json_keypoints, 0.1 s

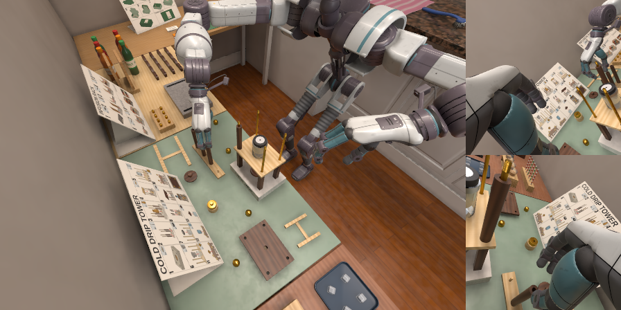R 788 50 193, 0 0 -100, 64 77 0, 40, tips 21 28 153, 34 88 155, 9 88 154. L 630 453 394, 28 -19 -94, -77 54 -34, 69, tips 21 -13 153, 29 -102 155, 5 -103 155. Base. Camera 1012 570 861, -31 -48 -82, -81 59 -4
{"right": {"points": [788.0, 49.2, 313.5, 768.4, 26.6, 193.5, 806.8, 72.7, 193.5], "thumb": [20.9, 27.7, 153.1], "index": [33.6, 88.2, 154.5], "middle": [9.2, 88.0, 154.2]}, "left": {"points": [595.8, 476.3, 506.8, 595.5, 477.4, 378.8, 663.8, 429.0, 409.2], "thumb": [20.8, -13.2, 153.0], "index": [29.5, -102.5, 154.8], "middle": [5.4, -102.7, 154.9]}, "base": [0.0, 0.0, 0.000]}

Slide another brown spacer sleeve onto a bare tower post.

{"right": {"points": [792.5, 43.3, 303.5, 773.7, 20.3, 183.4, 812.0, 66.3, 183.5], "thumb": [21.0, 27.4, 153.2]}, "left": {"points": [595.9, 476.5, 507.1, 595.5, 477.6, 379.1, 663.8, 429.2, 409.5], "thumb": [20.9, -13.3, 153.0], "index": [29.4, -102.7, 154.8], "middle": [5.4, -102.8, 155.0]}}
